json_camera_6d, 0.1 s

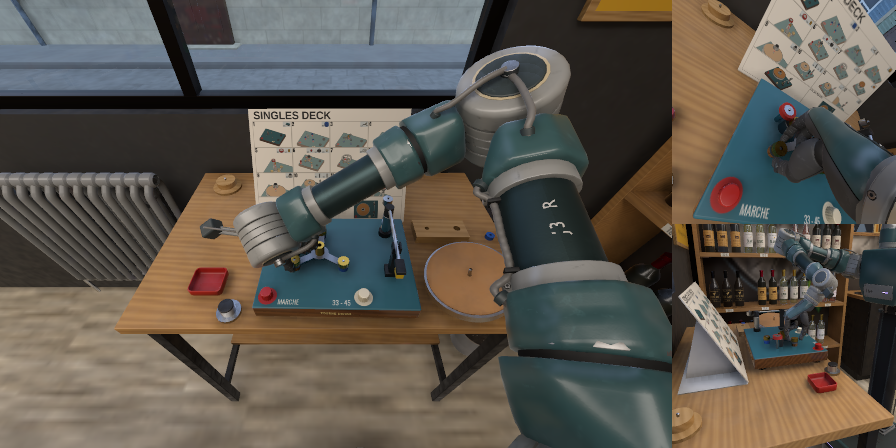R -90 76 574, 0 70 71, 17 -70 69, 15, tips 14 27 124, 15 69 126, 7 45 63, -10 43 56, -22 42 51. Base. Camera 1346, 0 -70 -71
{"arm": {"position": [-0.090, 0.076, 0.574], "rotation": [-0.985, -0.123, 0.123, 0.174, -0.701, 0.692], "gripper": 0.015, "thumb": [0.014, 0.027, 0.124], "index": [0.015, 0.069, 0.126], "middle": [0.007, 0.045, 0.063], "ring": [-0.010, 0.043, 0.056], "little": [-0.022, 0.042, 0.051]}, "base": [0.000, 0.000, 0.000]}

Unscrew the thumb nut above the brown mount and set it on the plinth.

{"arm": {"position": [-0.091, 0.076, 0.574], "rotation": [-0.809, -0.414, 0.417, 0.588, -0.579, 0.565], "gripper": 0.017, "thumb": [0.014, 0.025, 0.124], "index": [0.015, 0.070, 0.126], "middle": [0.007, 0.044, 0.064], "ring": [-0.011, 0.042, 0.057], "little": [-0.022, 0.041, 0.052]}, "base": [0.000, 0.000, 0.000]}
